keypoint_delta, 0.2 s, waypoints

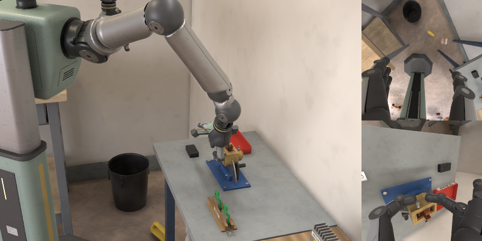R 119 797 1333, -12 88 47, -23 -48 85, 15, tips 0 -19 128, 23 101 130, 0 14 129, -23 101 130. L -284 595 1840, 0 100 0, 92 0 -40, 126, tips 0 76 145, 23 -74 147, 0 -74 147, -23 -74 147. Base. Camera 912, 0 46 89, 100 -1 0

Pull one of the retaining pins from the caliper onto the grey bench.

R500505499500502496498498504t500500501i500502498m500503502r500502498 L500500500500500500500500500 B500500500
